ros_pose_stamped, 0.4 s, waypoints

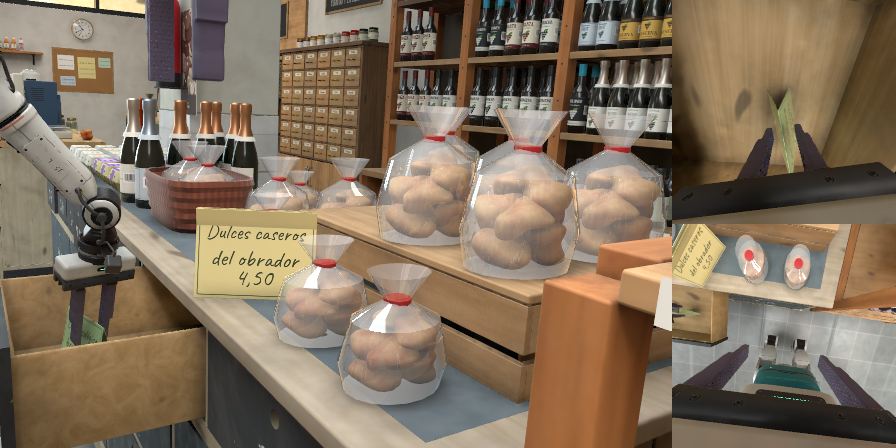R 302 43 1231, 0 0 -100, 0 -100 0, 128. L 304 640 761, -7 25 -97, -97 -26 0, 40. Camera 137 -501 1205, 51 84 -19, 86 -51 5
right_pose: {position: {x: 0.3015, y: 0.0434, z: 1.2305}, orientation: {x: -1.000, y: 0.000, z: -0.001, w: 0.001}}
right_gripper: {position: 0.1280}
left_pose: {position: {x: 0.3040, y: 0.6402, z: 0.7611}, orientation: {x: -0.787, y: 0.603, z: 0.104, w: 0.081}}
left_gripper: {position: 0.0396}

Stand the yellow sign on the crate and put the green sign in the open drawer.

left_pose: {position: {x: 0.3111, y: 0.6243, z: 0.8141}, orientation: {x: -0.793, y: 0.597, z: 0.094, w: 0.078}}
